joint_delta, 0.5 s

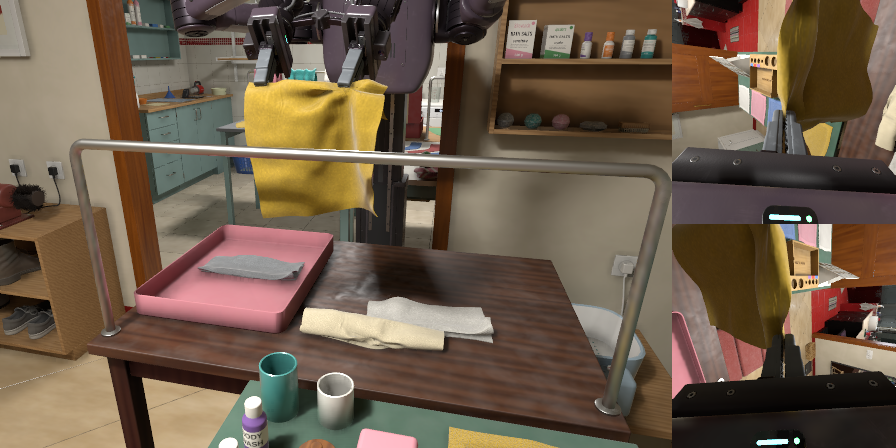R joints 92 38 -79 101 -66 -38 48, 655 -98 466, 78 10 -61, 62 0 79, 2. L joints 119 24 -113 99 -53 -24 69, 655 41 465, 78 -11 -61, -61 0 -79, 3. Torso joints 889. Base. Camera 1380 200 510, -91 -22 -35, -24 97 0

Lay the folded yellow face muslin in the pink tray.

R493492494466531503465501 L484483495460511506482501 B500500500
